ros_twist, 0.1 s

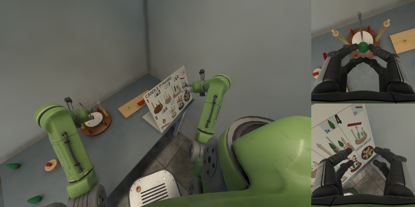R 516 -412 215, 70 -13 -71, -18 -98 0, 51, tips 18 -34 147, 18 34 147, -18 34 147, -18 -34 147. L 508 249 195, 58 12 -81, 14 -99 -4, 21, tips 18 18 147, 18 -18 147, -18 -6 143, -18 8 143. Base. Camera 104 -25 679, 60 -20 -78, -31 -95 0

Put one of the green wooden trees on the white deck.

right_twist: {linear: {x: 0.000, y: 0.000, z: 0.000}, angular: {x: 0.00, y: 0.00, z: 0.00}}
right_gripper: {position: 0.052}
right_thumb: {thumb_x: 0.000, thumb_y: 0.000, thumb_z: 0.000}
right_index: {index_x: 0.000, index_y: 0.000, index_z: 0.000}
right_middle: {middle_x: 0.000, middle_y: 0.000, middle_z: 0.000}
right_ring: {ring_x: 0.000, ring_y: 0.000, ring_z: 0.000}
left_twist: {linear: {x: 0.061, y: -0.074, z: -0.215}, angular: {x: -0.13, y: 0.28, z: 0.34}}
left_gripper: {position: 0.006}
left_thumb: {thumb_x: 0.000, thumb_y: 0.000, thumb_z: 0.000}
left_index: {index_x: 0.000, index_y: 0.000, index_z: 0.000}
left_middle: {middle_x: 0.000, middle_y: 0.000, middle_z: 0.000}
left_ring: {ring_x: 0.000, ring_y: 0.000, ring_z: 0.000}
cmd_vel: {linear: {x: 0.000, y: 0.000}, angular: {z: 0.00}}
